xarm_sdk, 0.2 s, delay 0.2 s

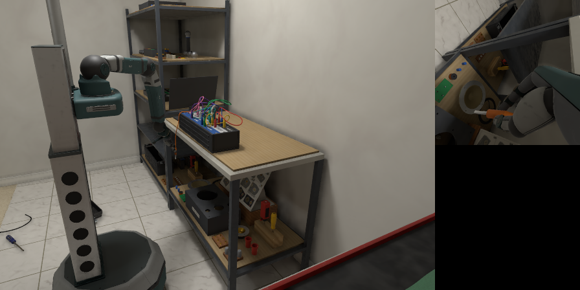R 489 352 654, 47 -19 -86, 21 97 -10, 2, tips 15 33 124, 17 56 125, 7 44 72. Base. Camera -4 -1337 1339, 40 85 -35, 90 -43 0
arm.set_servo_cartesian([488.7, 352.4, 654.2, -173.7, 29.6, 170.7])
arm.set_gripper_position(14)
arm.move_thumb(15.2, 33.5, 123.7)
arm.move_index(17.0, 56.2, 124.9)
arm.move_middle(6.7, 43.9, 72.2)
base.move(0.0, 0.0, 0.0)

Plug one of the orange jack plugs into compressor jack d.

arm.set_servo_cartesian([488.5, 352.4, 654.1, -173.7, 29.6, 170.7])
arm.set_gripper_position(0)
arm.move_thumb(17.9, 51.1, 117.4)
arm.move_index(19.0, 40.2, 118.9)
arm.move_middle(6.7, 43.9, 67.7)
base.move(-0.1, 0.0, 0.0)
